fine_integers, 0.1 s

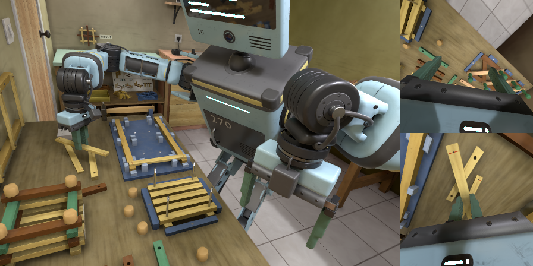R 529 -298 76, 0 0 -100, 93 37 0, 18. L 500 329 209, 0 0 -100, 0 100 0, 110. Base. Camera 832 399 505, -71 -54 -45, -64 76 11
52933,-29773,7640,17613,25976,-6,1751,49988,32890,20938,-30,31371,-10,11000,0,0,0

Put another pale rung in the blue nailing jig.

50143,-29347,7922,15543,27351,-76,0,49993,32899,20932,-31,31370,-2,11000,-4,-2,-1
